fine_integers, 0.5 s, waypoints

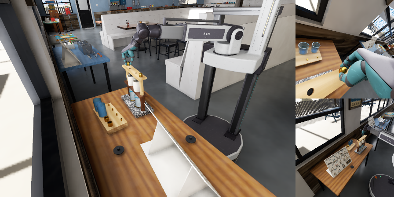R 611 -415 327, 0 0 -100, 36 -93 0, 14, tips 15 33 121, 24 61 122, 7 62 123, -8 28 64, -17 31 57. Base. Camera 1251 397 683, -60 -60 -53, -69 72 -4
61140,-41534,32717,-30853,-5678,7,1394,1473,3284,12145,2409,6118,12246,666,6238,12250,-769,2837,6429,-1712,3090,5665,0,0,0

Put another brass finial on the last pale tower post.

57023,-48969,32498,-30951,-5595,134,78,1647,4733,11582,2275,5407,12059,621,5586,11978,-783,2841,6306,-1669,3095,5719,-24,5,0
